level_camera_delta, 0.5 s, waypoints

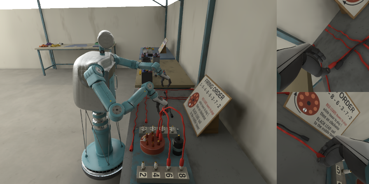R 158 629 1028, 0 100 0, 96 0 -29, 13, tips 15 32 125, 22 58 126, 4 60 125. L 260 625 1537, 0 99 11, -100 0 5, 32, tips 15 -23 124, 21 -70 125, 4 -71 125. Base. Camera 699, -1 41 91, 100 2 0

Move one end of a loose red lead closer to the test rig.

R630507431500460500488t502523491i499485494m500494498 L500500500500500500501t500500500i500500500m500500500 B500500500
